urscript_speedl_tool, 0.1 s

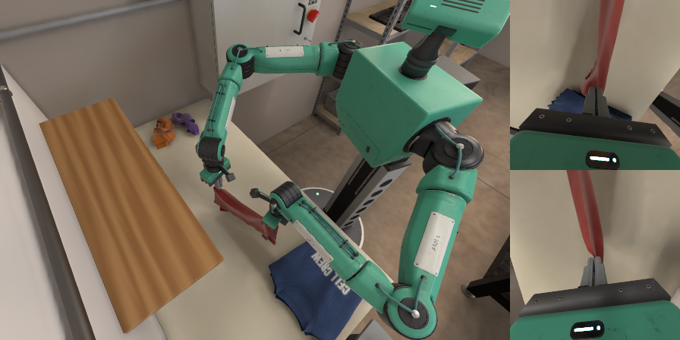R -100 802 498, 5 100 -3, -60 1 -80, 2. L 102 799 345, -8 100 5, 60 1 80, 2. Base. Camera 1776, 4 81 58, 100 -5 0

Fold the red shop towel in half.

speedl(in_tool([0.024, 0.125, 0.001, 0.04, 0.03, -0.25]), a=5) # right
rq_move(255) # right
speedl(in_tool([-0.026, -0.053, -0.008, 0.02, 0.01, -0.25]), a=5) # left
rq_move(255) # left
set_base([0.000, 0.000, 0.00])
